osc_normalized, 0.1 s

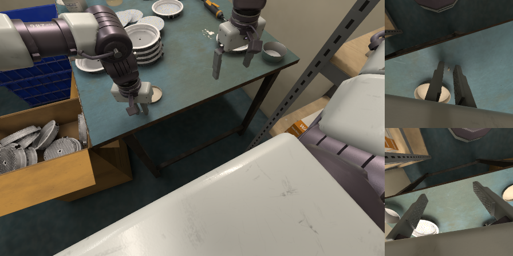R 426 -334 136, 0 0 -100, 0 100 0, 104. L 500 -34 -3, 0 0 -100, 52 85 0, 21. Camera 113 -33 504, 43 -23 -87, -46 -89 0

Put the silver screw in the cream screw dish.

[0.000, 0.000, 0.000, 0.000, 0.000, 0.000, -1.00, 0.000, 0.000, 0.000, 0.000, 0.000, 0.000, 1.00]
